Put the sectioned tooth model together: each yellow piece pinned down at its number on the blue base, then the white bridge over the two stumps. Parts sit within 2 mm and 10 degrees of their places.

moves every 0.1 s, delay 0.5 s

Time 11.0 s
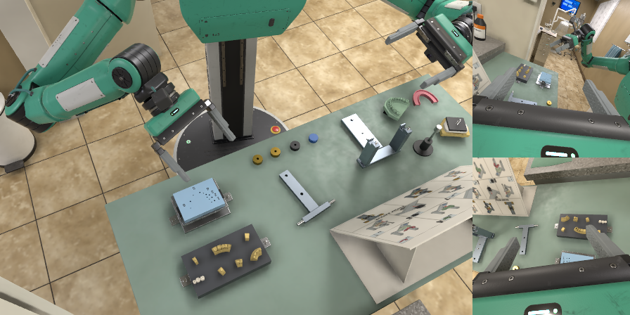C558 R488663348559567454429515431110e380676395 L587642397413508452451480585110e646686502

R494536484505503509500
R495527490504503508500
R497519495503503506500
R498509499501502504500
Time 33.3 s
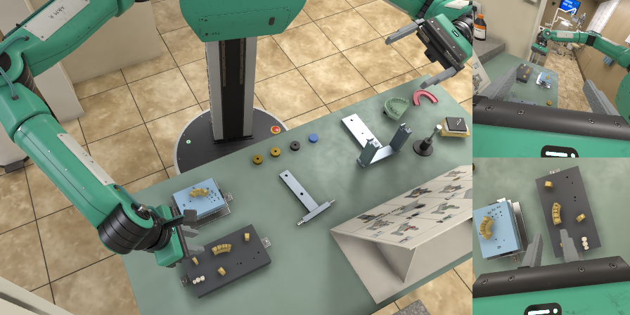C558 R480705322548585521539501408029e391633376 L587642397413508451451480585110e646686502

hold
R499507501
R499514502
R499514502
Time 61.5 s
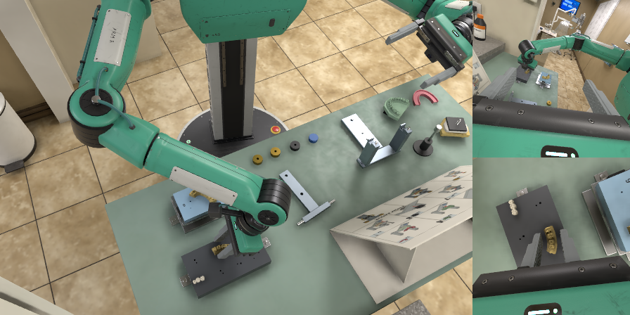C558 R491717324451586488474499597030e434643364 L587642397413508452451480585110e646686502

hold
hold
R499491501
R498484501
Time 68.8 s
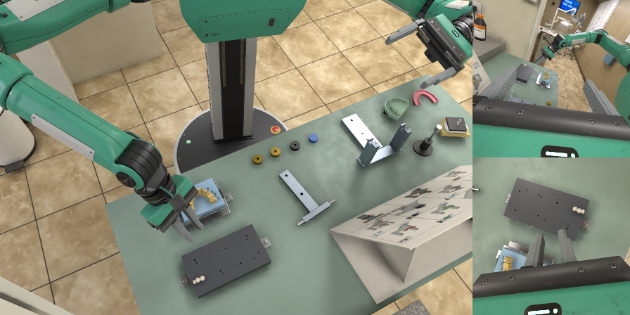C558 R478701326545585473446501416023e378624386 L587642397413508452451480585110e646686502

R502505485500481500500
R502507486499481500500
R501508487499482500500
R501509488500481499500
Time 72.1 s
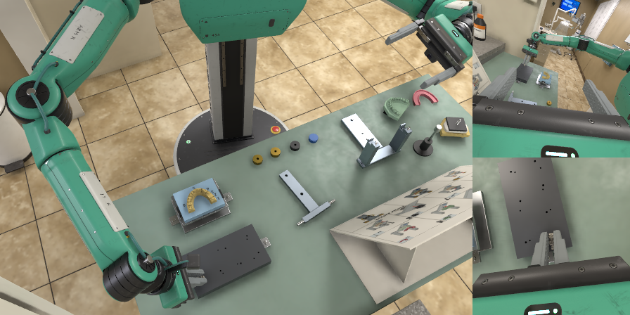C558 R482715307549584521538501407009e404645371 L587642397413508452451480585110e646686502

R502486526500519500500
R503489527500519500500e478482513 Le501499499
R504492527500519499500e482482512
R503493528501519499500
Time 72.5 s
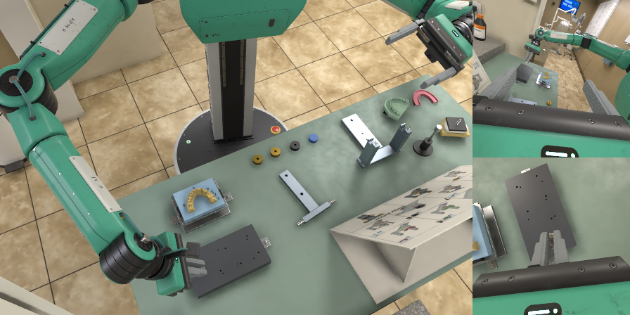C558 R483708311551585514525501403009e398640373 L587642397413508452451480585110e646686502

R502495528501518500500
R502496528500518500500
R503497529500519500500
R502498529501519500500
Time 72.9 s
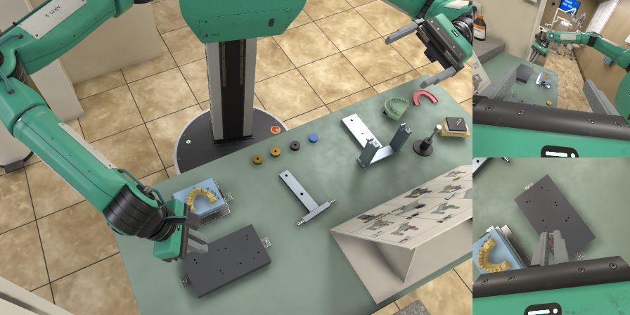C558 R484702322553585498496500400009e386633379 L586642397413508452451480585110e646686502

R502500528501519500500
R501503528500519500500
R501505528500519500500
R501506524501519500500e503506496
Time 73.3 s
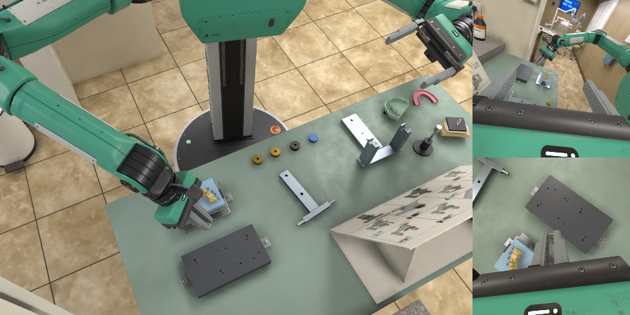C558 R485700334551585484468501405009e379625384 L587642397413508452451480585110e646686502

R500508519501519500500e508508493
R500509511500516500500
R500508506500513500500
R499504503500507500500
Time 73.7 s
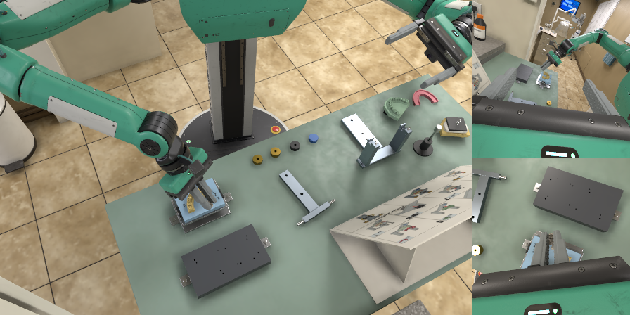C558 R486701346544585470443501418009e377622386 L587642397413508452451480585110e646686502

hold
hold
hold
R499501500
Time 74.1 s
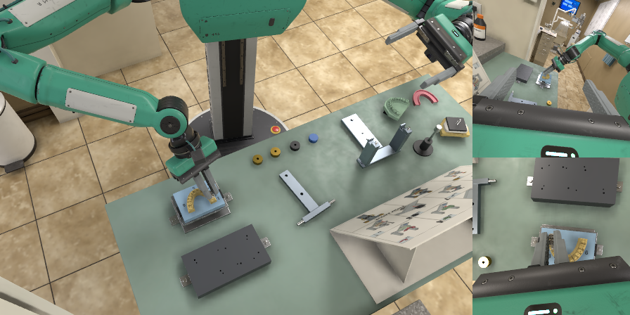C558 R486705352535585461424501435009e379626384 L587642397413508452451480585110e646686502

R499503500
R499504501
R499504501
R500504501
R500503501
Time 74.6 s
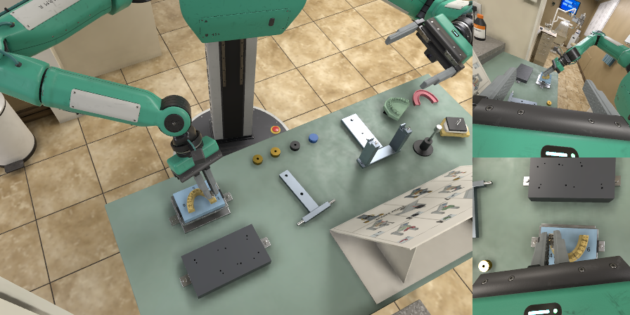C558 R486705353533585459422501438009e380627383 L587642397413508452451480585110e646686502

hold
hold
hold
hold
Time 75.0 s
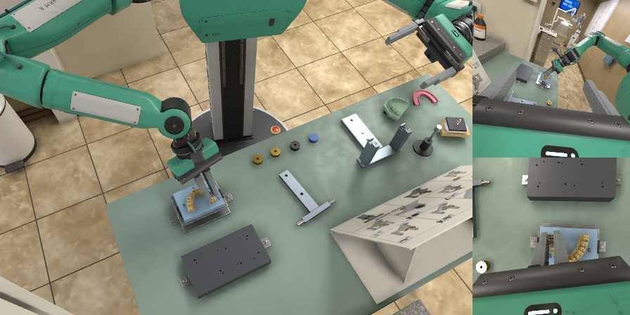C558 R486707353533585459422501438009e380628383 L587642397413508452451480585110e646686502

R499501501
R499502501
R499502501
R499502501500500500510
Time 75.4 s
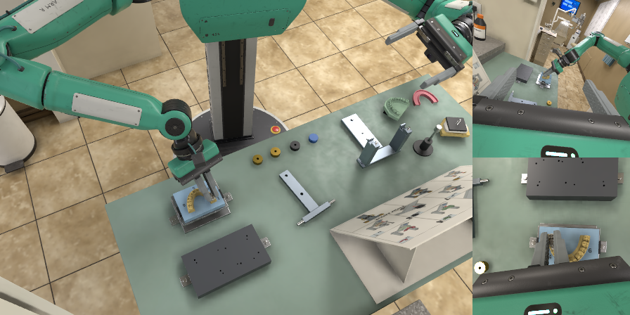C558 R486708353533585460422501438009e380629383 L587642397413508452451480585110e646686502

R499502501500500500508
hold
hold
hold
hold
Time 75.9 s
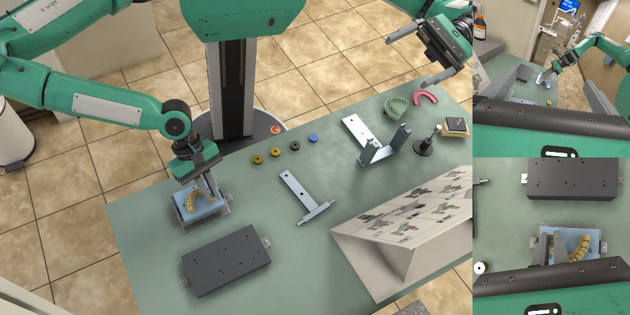C558 R486708353533585459422501438009e380630383 L587642397413508452451480585110e646686502

R499490501
R499482501
R498480501e500485502
R497481500500501500540e497487503
R496480499500501500540e497488504
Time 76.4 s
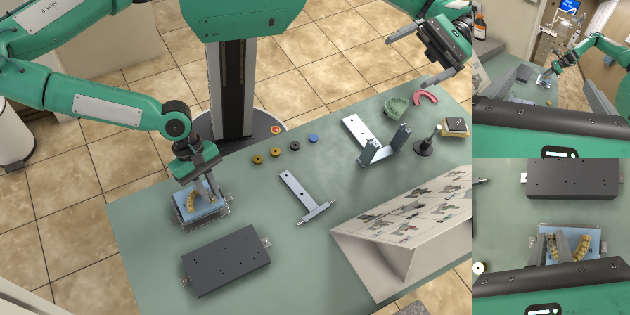C558 R486709353533585459422501438017e380630383 L587642397413508452451480585110e646686502

R494481500500500500540e494490506
R494484500500499500540
R495488500500500500540
R498494500500500500524
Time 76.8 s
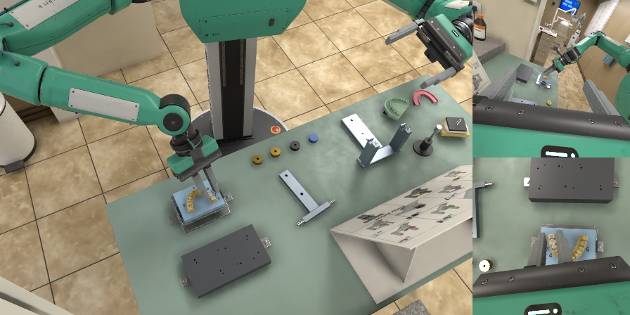C558 R486704353533585459422501438017e380626384 L587642397413508452451480585110e646686502

hold
hold
R499499501
hold
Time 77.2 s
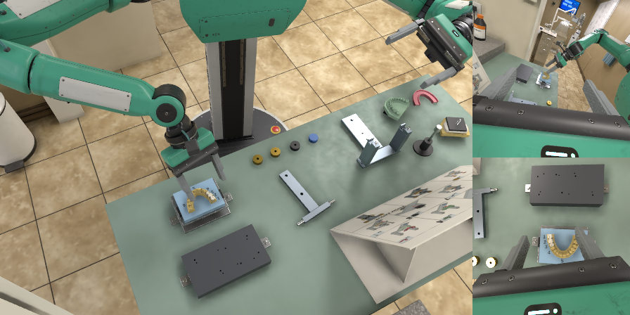C558 R484696352533585459422501438086e377622386 L587642397413508452451480585110e646686502

hold
hold
hold
hold
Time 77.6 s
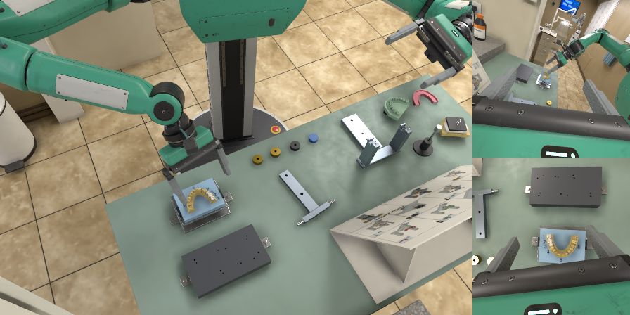C558 R483695352533585459422501438110e376621387 L587642397413508452451480585110e646686502

hold
hold
hold
hold
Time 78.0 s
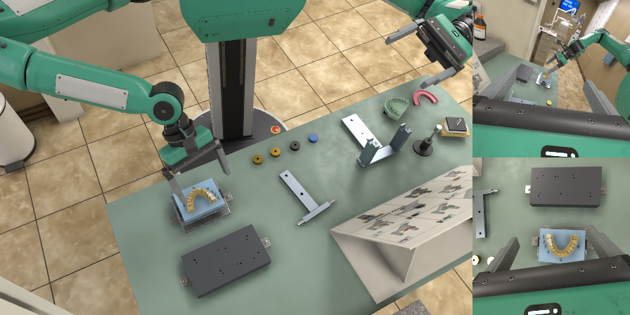C558 R483695352533585459422501438110e376621387 L587642397413508452451480585110e646686502

hold
hold
hold
hold
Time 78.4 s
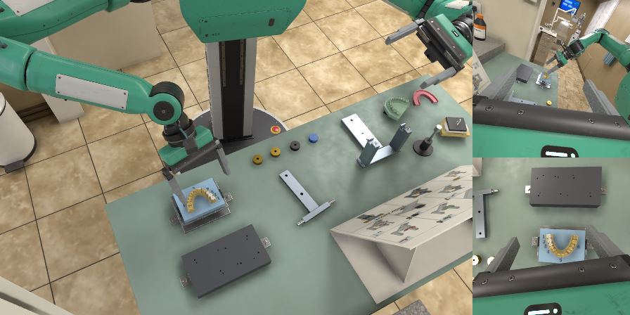C558 R483695352533585459422501438110e376621387 L587642397413508452451480585110e646686502

done
